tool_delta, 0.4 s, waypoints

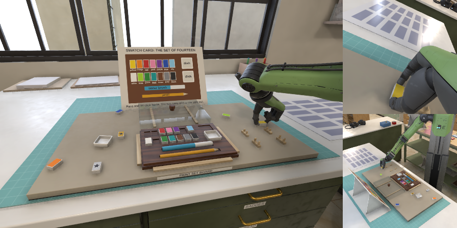R 347 300 561, 2 98 22, 99 -5 14, 14, tips 15 26 124, 15 67 125, 6 44 72, -10 40 64. Camera 337, 1 44 90, 100 -1 0

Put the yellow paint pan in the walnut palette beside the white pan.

R500505466498505489486t501514497i502487497m500500496r500500497
